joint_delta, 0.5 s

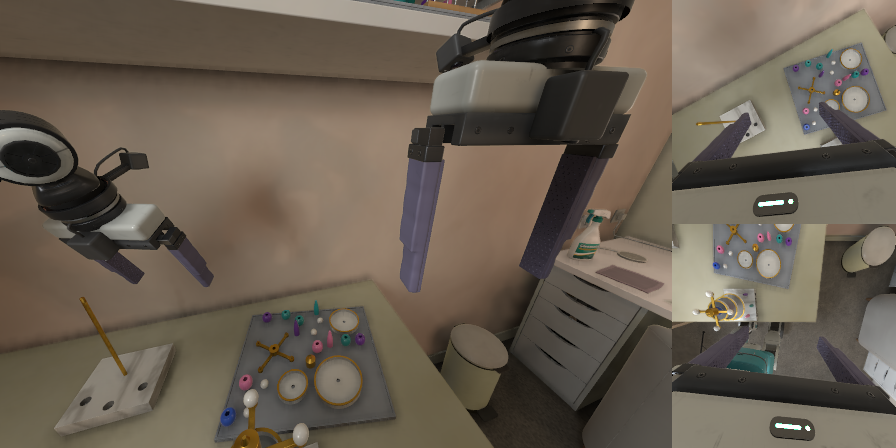R joints 157 38 -115 101 -37 102 -123, 325 -182 474, 0 0 -100, 0 -100 0, 128. L joints 110 51 -88 99 91 -87 37, 549 238 347, 40 -8 -91, -21 -98 0, 128. Torso joints 359. Base. Head -9 23. Camera 161 -15 604, 91 -14 -40, -15 -99 0

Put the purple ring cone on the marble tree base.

R499499500500500500500500 L500501501500500500500500 B503500487
